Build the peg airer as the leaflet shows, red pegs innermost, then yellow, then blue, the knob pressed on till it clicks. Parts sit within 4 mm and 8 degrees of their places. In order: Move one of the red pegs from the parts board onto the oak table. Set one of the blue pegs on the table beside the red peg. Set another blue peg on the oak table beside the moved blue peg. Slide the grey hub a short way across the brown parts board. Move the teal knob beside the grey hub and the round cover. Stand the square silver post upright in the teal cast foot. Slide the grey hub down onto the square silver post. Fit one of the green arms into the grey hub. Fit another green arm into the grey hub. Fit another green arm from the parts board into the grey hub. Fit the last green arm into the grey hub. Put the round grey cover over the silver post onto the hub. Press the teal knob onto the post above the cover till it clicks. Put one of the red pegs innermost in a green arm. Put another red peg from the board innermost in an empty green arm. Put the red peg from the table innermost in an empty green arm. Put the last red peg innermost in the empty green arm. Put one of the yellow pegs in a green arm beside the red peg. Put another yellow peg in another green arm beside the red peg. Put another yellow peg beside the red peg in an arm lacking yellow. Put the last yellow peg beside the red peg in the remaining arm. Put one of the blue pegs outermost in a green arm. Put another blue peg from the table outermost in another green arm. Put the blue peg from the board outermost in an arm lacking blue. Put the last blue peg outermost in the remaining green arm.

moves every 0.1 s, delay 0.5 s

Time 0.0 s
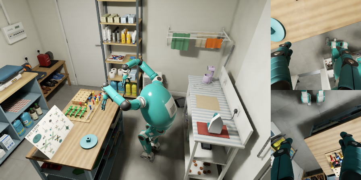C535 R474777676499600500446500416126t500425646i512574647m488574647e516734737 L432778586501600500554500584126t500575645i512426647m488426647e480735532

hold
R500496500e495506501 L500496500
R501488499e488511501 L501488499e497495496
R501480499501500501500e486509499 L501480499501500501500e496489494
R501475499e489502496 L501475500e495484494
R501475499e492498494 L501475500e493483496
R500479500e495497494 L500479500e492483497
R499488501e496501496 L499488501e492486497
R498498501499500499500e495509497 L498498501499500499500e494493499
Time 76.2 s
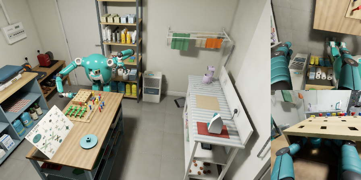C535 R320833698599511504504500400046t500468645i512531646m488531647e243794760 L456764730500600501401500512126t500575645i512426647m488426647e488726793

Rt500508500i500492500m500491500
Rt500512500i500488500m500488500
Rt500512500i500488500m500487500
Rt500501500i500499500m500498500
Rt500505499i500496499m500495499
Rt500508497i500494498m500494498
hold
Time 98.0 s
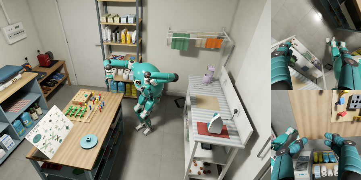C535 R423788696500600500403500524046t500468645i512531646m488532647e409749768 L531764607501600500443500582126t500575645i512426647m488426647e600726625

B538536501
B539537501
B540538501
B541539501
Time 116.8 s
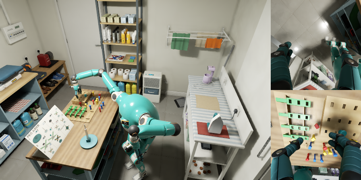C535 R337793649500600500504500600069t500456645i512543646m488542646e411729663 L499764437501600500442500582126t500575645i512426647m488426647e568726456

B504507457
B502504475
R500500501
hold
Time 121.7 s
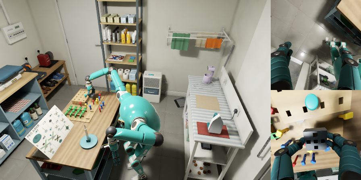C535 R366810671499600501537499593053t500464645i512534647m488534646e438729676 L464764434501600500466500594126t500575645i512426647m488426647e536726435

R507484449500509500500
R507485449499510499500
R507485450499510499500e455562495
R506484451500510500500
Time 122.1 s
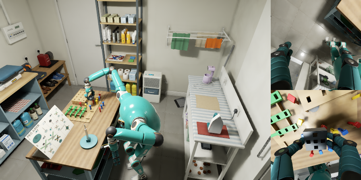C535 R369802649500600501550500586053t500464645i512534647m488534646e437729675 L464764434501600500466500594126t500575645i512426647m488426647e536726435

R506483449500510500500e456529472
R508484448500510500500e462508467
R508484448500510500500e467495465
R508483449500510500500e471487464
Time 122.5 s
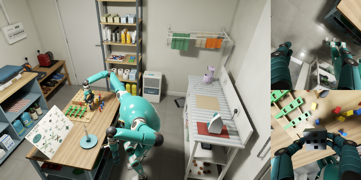C535 R372795627500600500562500579053t500464645i512534647m488534646e428743677 L465764434501600500466500594126t500575645i512426647m488426647e536726435

R507484450500510500500e475482463
R507484450499509500500e479480463
R508483449499509500500e482476460
R508484450500510500500e486472460
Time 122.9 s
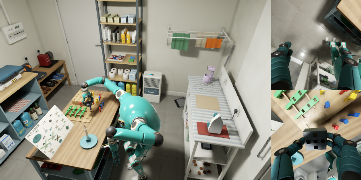C535 R375789606500600500573500569053t500464645i512534647m488534647e409757667 L464764434501600500466500594126t500575645i512426647m488426647e536726435

R508483449499510500500e490469459
R507484450499510500500e493472458
R507482449499510501500e496474455 Le501497500
R507485450500509500500e497481454
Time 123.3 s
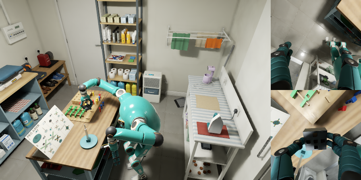C535 R378782584500600500582500557053t500464645i512534647m488534647e397750651 L464764434501600500466500594126t500575645i512426647m488426647e536726435

R508485450500509500500e498486451
R508483450499510501500e504481453
R508482450499510501500e509478452
R508484449500510500500e511484450
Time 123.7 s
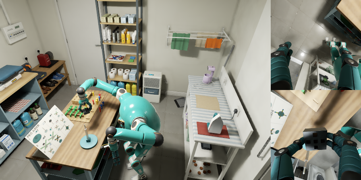C535 R381774562500600500590500544053t500464645i512534647m488534647e392738632 L464764434501600500466500594126t500575645i512426647m488426647e536725434

R507486449500509500500
R507487448499509501500
R506502458499508501500
R505522474499505501500
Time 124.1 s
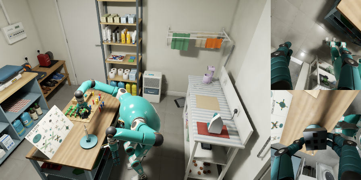C535 R384768540500600500595500531053t500464645i512534647m488534647e392729611 L464764434501600500466500594126t500575645i512426647m488426647e536725435

R502528488499503500500
R500516497
R500504500
hold
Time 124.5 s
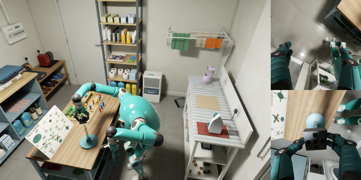C535 R387761518501600500599499517053t500464645i512534647m488534647e397724588 L464764434501600500466500594126t500575645i512426647m488426647e536725435

hold
hold
hold
hold
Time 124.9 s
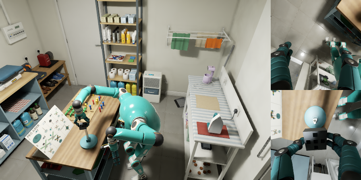C535 R388769510500600500599500512053t500464645i512534647m488534647e397728583 L464764434501600500466500594126t500575645i512426647m488426647e536725435

hold
R499500510
R497501520499501500500
R496501521
R497500515499501499500
R499500510
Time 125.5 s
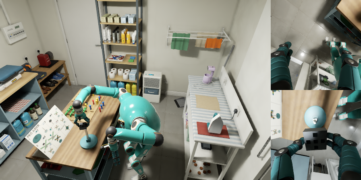C535 R388769511500600499599500512053t500464645i512534647m488534647e397728583 L464764434501600500466500594126t500575645i512426647m488426647e536725435

R499500508
R499500506
R499500505500501500500
R500502503
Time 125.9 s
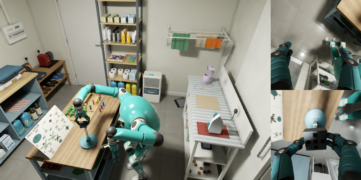C535 R387770517500600498599500511053t500464645i512534647m488534647e395728590 L464764434501600500466500594126t500575645i512426647m488426647e536725435

R500505501
R500506500
R500506500
R500509500
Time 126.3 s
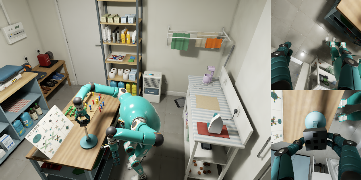C535 R387770520501600498599499510053t500464645i512534647m488534647e394728594 L464764434501600500466500594126t500575645i512426647m488426647e536725435

R500513500
R500511500
R500507500
R500505500
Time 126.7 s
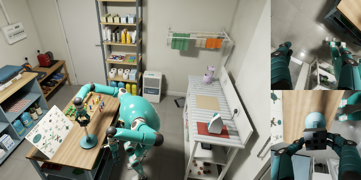C535 R387772521501600498600499510053t500464645i512534647m488534647e393729595 L464764434501600500466500594126t500575645i512426647m488426647e536725435

R500505500
hold
R500502500
hold
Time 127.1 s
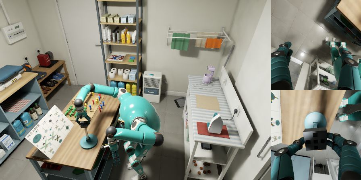C535 R387776521501600498600499510053t500464645i512534647m488534647e392731596 L464764434501600500466500594126t500575645i512426647m488426647e536725435

hold
hold
hold
hold
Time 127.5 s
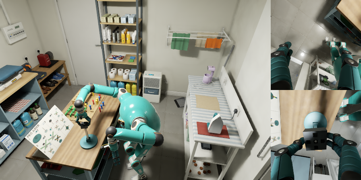C535 R387778521501600498600499510053t500464645i512534647m488534647e392732596 L464764434501600500466500594126t500575645i512426647m488426647e536725435

R500506500
R500513500
R500516500
R500514500
R500511500
R500508500
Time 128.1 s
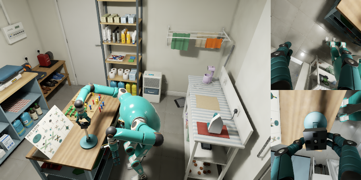C535 R387778521501600498600499510053t500464645i512534647m488534647e392732596 L464764434501600500466500594126t500575645i512426647m488426647e536725435

R500505500
hold
hold
Rt500509499i500492499m500493499
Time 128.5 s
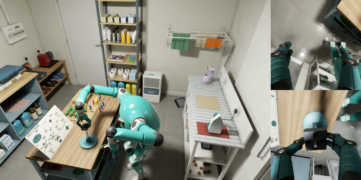C535 R387784521501600498600499509053t500464645i512534647m488534647e391734596 L464764434501600500466500594126t500575645i512426647m488426647e536725435

Rt500503500i500497500m500498500
Rt500499500i500501500m500501500
Rt500498500i500502500m500502500
Rt500497500i500504500m500504500
Rt500496500i500504500m500505500
Rt500495500i500506500m500506500
Rm500504500
Rt500498500
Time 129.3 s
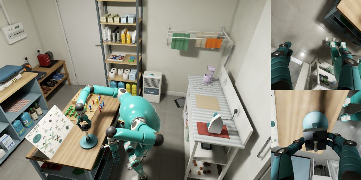C535 R387787521501600498600499510056t500462646i512535647m488536647e390735597 L464764434501600500466500594126t500575645i512426647m488426647e536725435

hold
hold
hold
hold
R500499500
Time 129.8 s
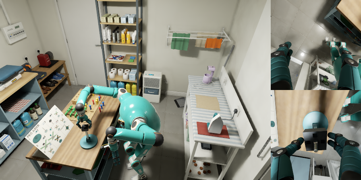C535 R387787521501600498600499510066t500457646i512541647m488541647e390736597 L464764434501600500466500594126t500575645i512426647m488426647e536725435

R500497500
R500488500
R500479500
R500484500
hold
R500500500
hold
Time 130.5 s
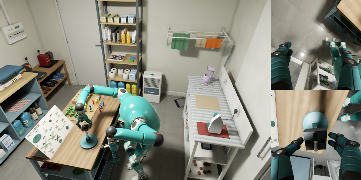C535 R387786521501600498600499510068t500457646i512542647m488542647e390735597 L464764434501600500466500594126t500575645i512426647m488426647e536725435

R500496500t500504500i500496500m500496500
R499478501t500512500i500488500m500488500
R497462504t500512500m500488500
R490473518500501500500t500512500i500488500m500488500
R483495533500503500500t500504499i500497499m500497499
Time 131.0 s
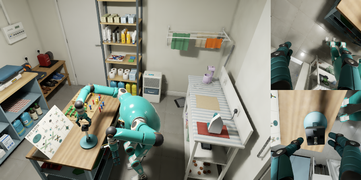C535 R387780521501600498600499510068t500457646i512542647m488542647e391733596 L464764434501600500466500594126t500575645i512426647m488426647e536725435

R478513542500504500500t500512497i500491498m500491498e494505539
R477520543500503500500t500503500i500498500m500498500
R478522542501503500500t500509498i500493499m500493499
R478522542501504500500t500497501i500500501m500501501
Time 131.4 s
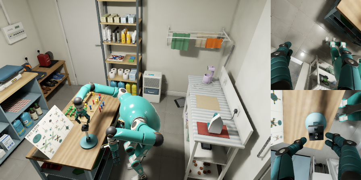C535 R386770523501600497600500510048t500467646i512532647m488532647e393729596 L464764434501600500466500594126t500575645i512426647m488426647e536725435

R477523542501504500500t500497501
R477523543501504500500i500502501
R477522542500504500500
R478522542500503500500
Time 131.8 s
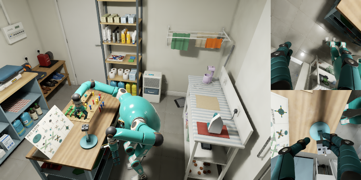C535 R377776540500600498600500504033t500476644i512526646m488525646e391731611 L464764434501600500466500594126t500575645i512426647m488426647e536726435

R478523542501503500500
R478523541501504500500e508508526
R477523542501504500500e509506525
R477522542500504500500
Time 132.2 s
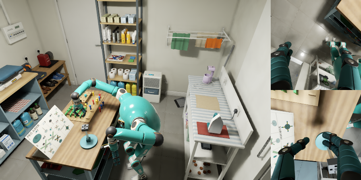C535 R367785559500600498600500498035t500473645i512525647m488526646e391737627 L464764434501600500466500594126t500575645i512426647m488426647e536726435

R478523542500504500500
R478522542501503501500
R477522543501503501500
R478522542500504500500
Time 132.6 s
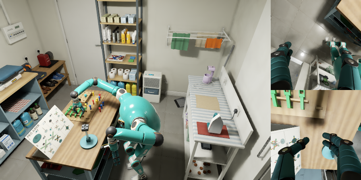C535 R358795577500600499600499493035t500473645i512525647m488526646e394741640 L464764434501600500466500594126t500575645i512426647m488426647e536726435

R478523542500504500500
R478522541501504500500
R479521540501504501500
R481519536501503501500
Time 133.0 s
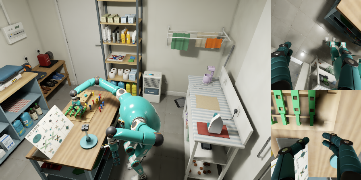C535 R348805595500600500599500488035t500473645i512525647m488526646e398745650 L464764434501600500466500594126t500575645i512426647m488426647e536726435

R489511522
R496504506
hold
R500500499
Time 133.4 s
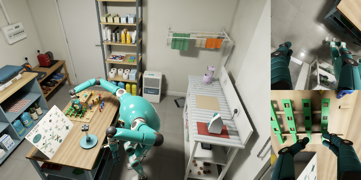C535 R339814614501600500598499482035t500473645i512526647m488526646e400749654 L464764434501600500466500594126t500575645i512426647m488426647e536726435

hold
hold
hold
R501512500499501500500e499499499
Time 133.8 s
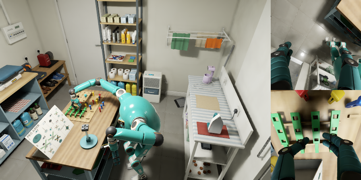C535 R335819621500600500598500480035t500473645i512526647m488526646e400752656 L464764434501600500466500594126t500575645i512426647m488426647e536726435

R501523500e498505499
R500524501e497509499
R500518501e498506499
R500509501e500501500
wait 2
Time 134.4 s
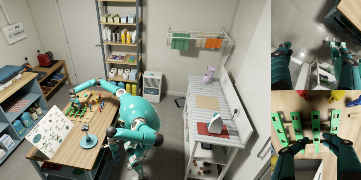C535 R335820621500600500598500479035t500473645i512526647m488526646e400752655 L464764434501600500466500594126t500575645i512426647m488426647e536725435

R500499500
hold
hold
Rt500508500i500495500m500492500
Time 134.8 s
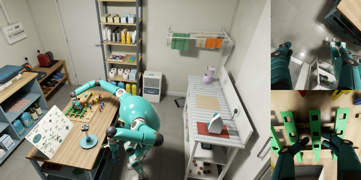C535 R335828621500600500598500479035t500473645i512526647m488526646e400754655 L464764434501600500466500594126t500575645i512426647m488426647e536725435

Rt500510500m500490500
Rt500505500i500495500m500495500
Rt500504500i500495500m500495500
Rt500499500i500495500m500500499
Rt500509497i500495498m500493498
Rt500516494i500490496m500488496
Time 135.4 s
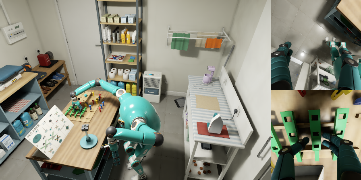C535 R335828621500600500598500479034t500474645i512525647m488525647e400754655 L464764434501600500466500594126t500575645i512426647m488426647e536726435

Rt500520491i500488495m500486495
R501489499t500518493
R501468497t500516493
R506456489500499500500t500516494m500487496
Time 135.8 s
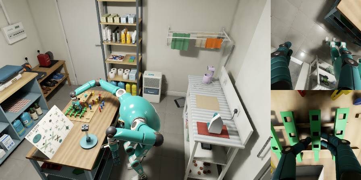C535 R335828621500600500598500479023t500480646i512520647m488519647e400754655 L464764434501600500466500594126t500575645i512426647m488426647e536726435

R515460477500497500500t500515494
R521467468500496500500i500489496
R523471463500496500500
R524474462500495499500
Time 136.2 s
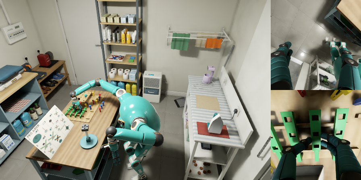C535 R335827621500600500598500479019t500482645i512519646m488519646e400753655 L464764434501600500466500594126t500575645i512426647m488426647e536726435

R525474461500495499500
R525474462500496499500
R525474462500496500500
R525473461500495500500m500488496e494487483
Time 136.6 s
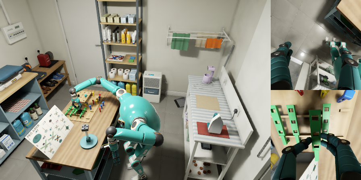C535 R340810613499600500598501483020t500482645i512519646m488519646e402747656 L464764434501600500466500594126t500575645i512426647m488426647e536726435

R524473461500495499500
R524474462500495499500
R525475462499495500500
R525474462499496500500
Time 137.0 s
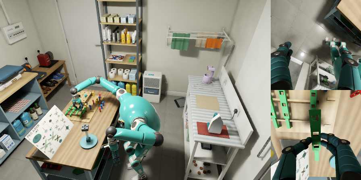C535 R351798596500600500599500489020t500482645i512519646m488519646e400744652 L464764434501600500466500594126t500575645i512426647m488426647e536726435

R524474462500496500500
R524474461500495499500e496484471
R525473462500495499500
R525474462500495500500
